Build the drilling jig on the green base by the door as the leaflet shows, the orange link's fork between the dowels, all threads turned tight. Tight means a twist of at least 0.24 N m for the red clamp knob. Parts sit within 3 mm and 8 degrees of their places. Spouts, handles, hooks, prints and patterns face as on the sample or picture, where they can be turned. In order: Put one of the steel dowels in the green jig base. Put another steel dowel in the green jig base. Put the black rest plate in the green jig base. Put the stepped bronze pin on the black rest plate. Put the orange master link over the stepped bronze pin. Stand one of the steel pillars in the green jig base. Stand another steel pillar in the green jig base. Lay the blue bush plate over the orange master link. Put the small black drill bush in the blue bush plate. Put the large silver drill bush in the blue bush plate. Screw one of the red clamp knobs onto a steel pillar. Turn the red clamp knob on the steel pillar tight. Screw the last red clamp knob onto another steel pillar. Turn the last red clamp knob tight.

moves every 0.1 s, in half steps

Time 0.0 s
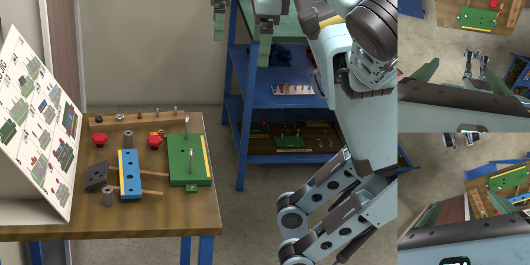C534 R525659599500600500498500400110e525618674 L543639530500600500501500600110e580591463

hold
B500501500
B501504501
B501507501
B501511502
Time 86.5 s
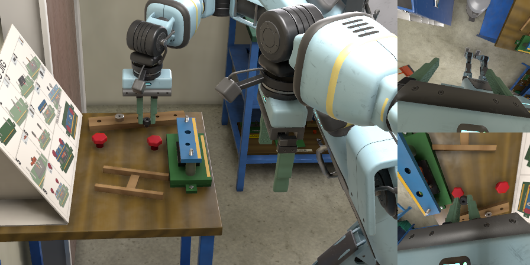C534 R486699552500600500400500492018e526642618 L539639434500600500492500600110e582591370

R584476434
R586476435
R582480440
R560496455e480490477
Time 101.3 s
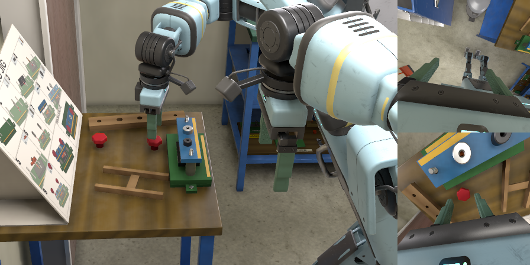C534 R488708555500600500484500401050e528646620 L539639434500600500492500600110e582591370

R500536500
R500530500
R500520500
R500510500
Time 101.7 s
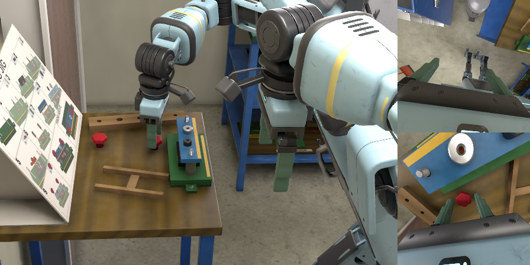C534 R488714555501600500484500401050e528649620 L539639434500600500492500600110e582591370

R500504500
hold
hold
R500500500500500500460
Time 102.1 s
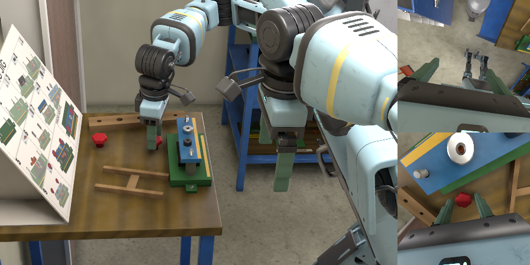C534 R488715555501600500484500401050e528649620 L539639434500600500492500600110e582591370

R500500500500500500460
R500500500500500500460
R500500500500500500466
hold
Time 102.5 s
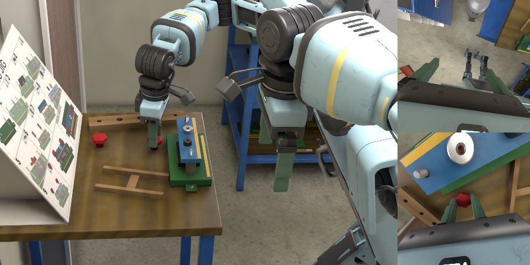C534 R488715555501600500484500401032e528649620 L539639434500600500492500600110e582591370

hold
R500478500
R502454499500496500500
R506436490500488500500
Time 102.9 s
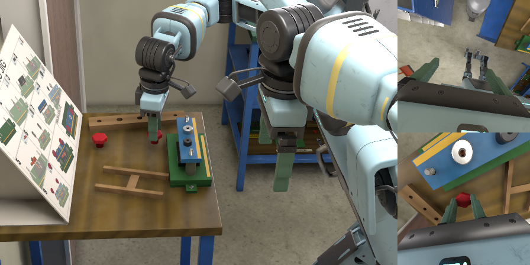C534 R488710555500600500485500401031e528648620 L539639434500600500492500600110e582591370

R514432482500476500500
R522438472500462500500e490470489
R526448463500452500500e487472486
R530462456500444500500e482478482
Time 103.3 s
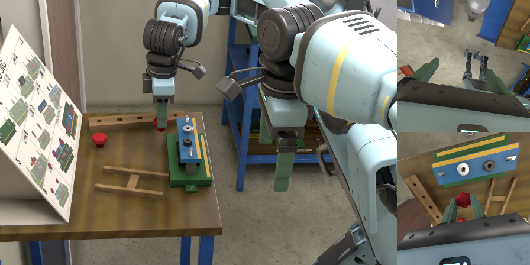C534 R493696548500600500516500401031e526642618 L539639434500600500492500600110e582590370

R532474455501442497500
R532476457499440498500
R533478455500440500500
R533478455500442500500
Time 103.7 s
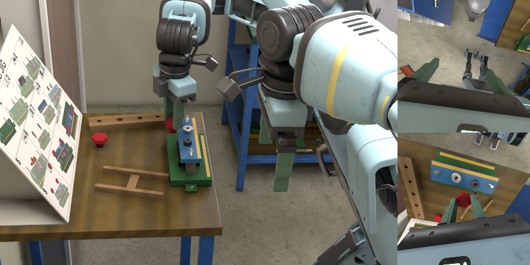C534 R499691540500600500552500415031e522640613 L539639434500600500492500600110e582590370

R533478455500442500500
R532478455500440500500
R532482457500440500500e476482465
R530490461499446498500
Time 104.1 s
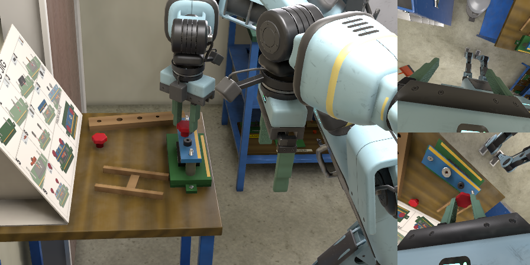C534 R506687530500600501584500446031e516637606 L539639434500600500492500600110e582591370

R527500464499454498500
R517514476500470500500
R510528488500484500500
R503524496
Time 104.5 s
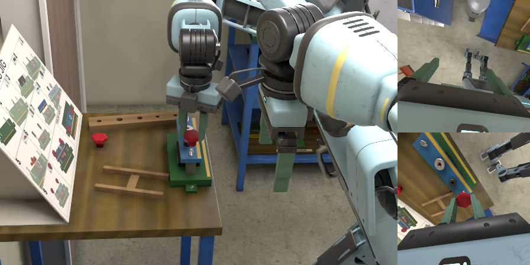C534 R510690525500600501595500468031e513638602 L539639433500600500492500600110e582591370

R502512499500498500500
hold
hold
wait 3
R497500499
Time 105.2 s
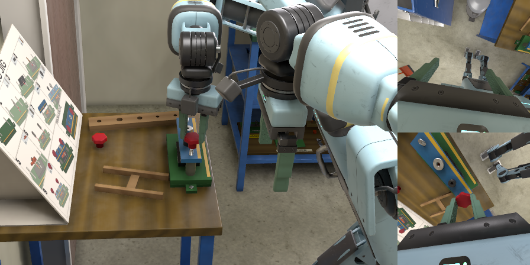C534 R510691525500600501595500469031e513639602 L539639434500600500492500600110e582591370

R496502500
R496504502
R498506501
R500508500
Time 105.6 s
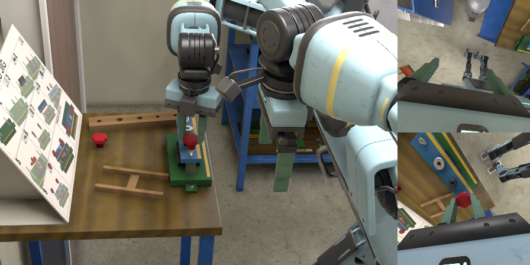C534 R510692525500600501595500469031e513640602 L539639434500600500492500600110e582591370

R502510499
R500512500
R500514500
R500516500
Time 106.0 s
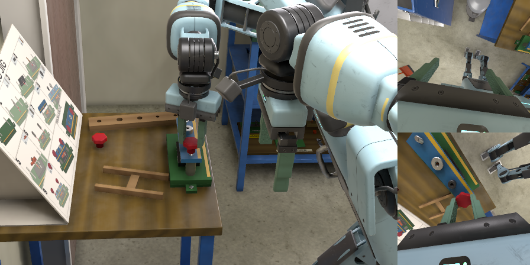C534 R510695525500600501595500469031e513641602 L539639434500600500492500600110e582591370

R500514500
R500508500
hold
hold
R498508501500542500500
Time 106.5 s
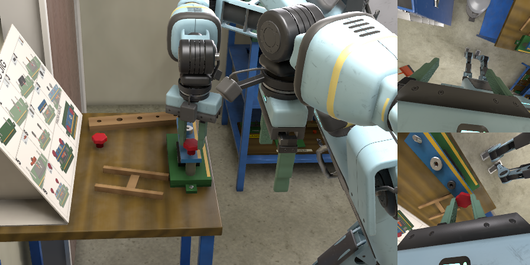C534 R510695525500600501595500469031e513642602 L539639434500600500492500600110e582591370

R498508501500586500500e500498500
R498508501500604500500e500496500
R498508501500606500500e500496500
R498508501500606500500e500498500
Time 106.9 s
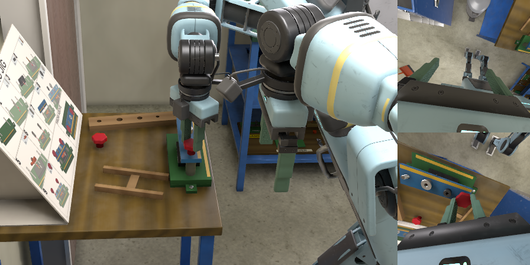C534 R510695525500600501554500416031e513641602 L539639434500600500492500600110e582591370

R498508501500608500500e501500502
R498508501500608500500e501500502
R498508501500606500500e501500502
R498508501500606500500e501500502
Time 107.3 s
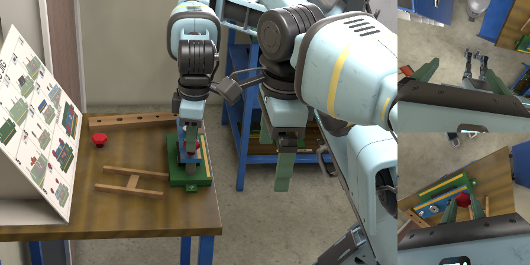C534 R510696525501600501479501402031e513640602 L539639434500600500492500600110e582591370

R498508501500608500500e501500502
R498508501501608502500
R498508501501606502500
R498508501500606500500e501498502
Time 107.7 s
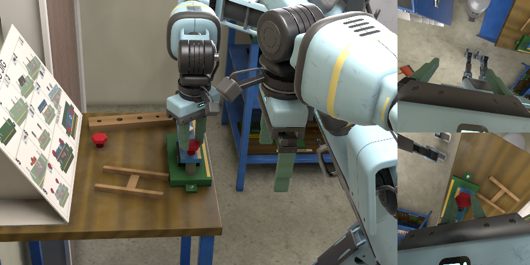C534 R510696525501600501422501437031e513640601 L539639434500600500492500600110e582591370

R498508501500608500500e501494502
R498508501501608502500
R498506501501606502500
R498506501501606502500
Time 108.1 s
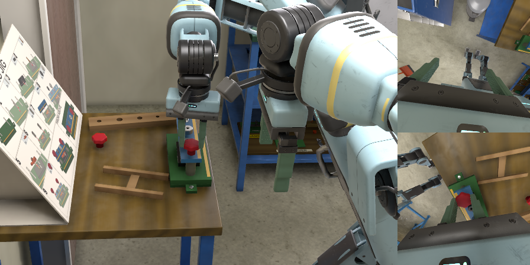C534 R510696525501600500402501519031e513639602 L539639434500600500492500600110e582591370

R498506501501606502500e500496500
R498506501501608502500
R498506501501606502500
R498506501501606502500e500496500
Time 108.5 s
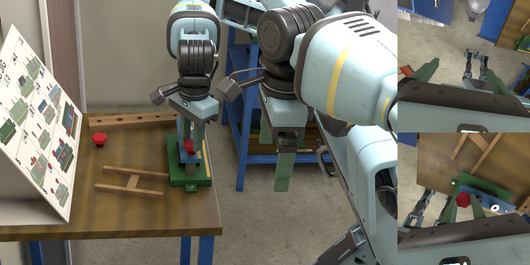C534 R510696525501600500443501582031e513638602 L539639434500600500492500600110e582591370

R498506501501608502500
R498506501501608502500e500494500
R498506501503606501500
R498506501502606499500e499494498
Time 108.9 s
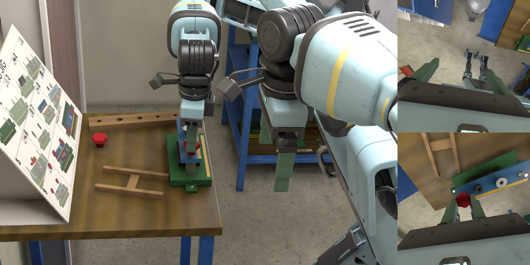C534 R510696525500600500517500599031e513637602 L539639434500600500492500600110e582591370

R498506501502606499500
R498506501502606499500
R498506501502600499514e499494498
R498506501502564499500
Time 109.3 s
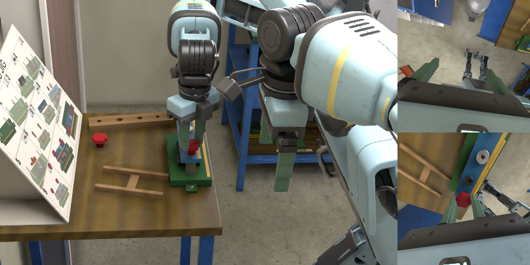C534 R510696525500600500580500560035e513636602 L539639434500600500492500600110e582591370

R500504500502526499500
hold
R500500500500492500500
R500500500500454500500
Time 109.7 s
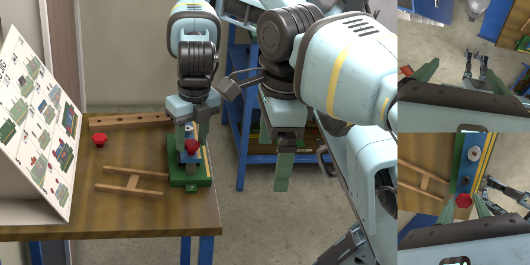C534 R510696525501600501585499552045e513635601 L539639434500600500492500600110e582591370

R500500500500414500500
R500500500500396500500
R500500500500392500500e500502500
R500500500500390500500
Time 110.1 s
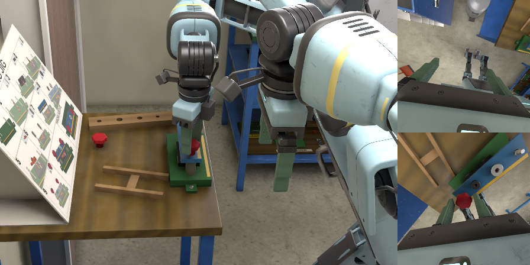C534 R510696525500600501541499591045e513637602 L539639434500600500492500600110e582591370

R500500500500390500500
R500502500500390500500e500502500
R500500500500390500500
R500500500500390500500
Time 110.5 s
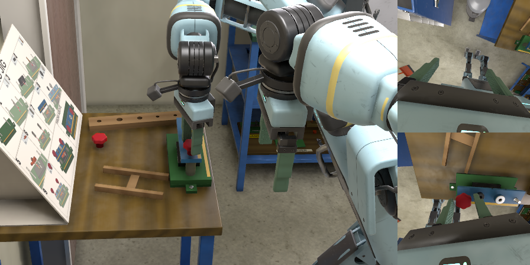C534 R510696525500600500453500588045e513637602 L539639434500600500492500600110e582591370

R500500500500392500500
R500500500500392500500
R500500500500390500500e500502500
R500500500502390499500
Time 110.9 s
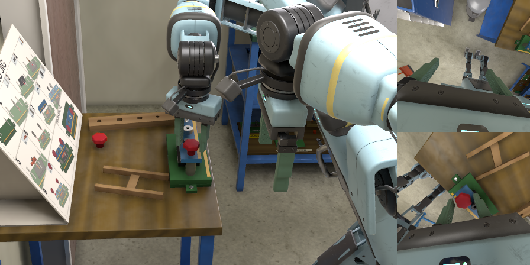C534 R510697525500600500404500528045e513639602 L539639434500600500492500600110e582591370

R500500500502390499500
R500500500499390498500e501504502
R500500500499392498500
R500500500500392500500
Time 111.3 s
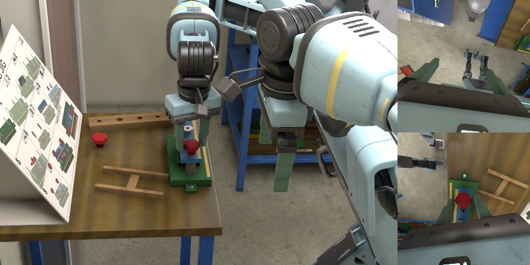C534 R510696525501600500413501450045e513640602 L539639434500600500492500600110e582591370

R500500500500390500500e500502500
R500500500500390500500
R500500500500390500500
R500502500500392500500e500502500
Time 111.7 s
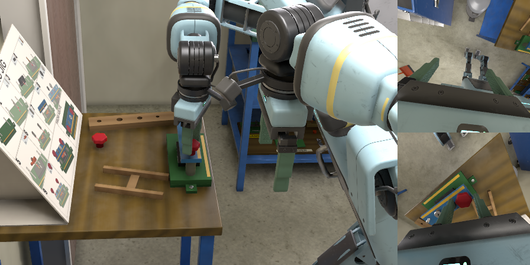C534 R510696525500600500476500403045e513641602 L539639434500600500492500600110e582591370

R500500500500392500500
R500500500500390500500
R500500500502390499500
R500500500500390500500e500500500
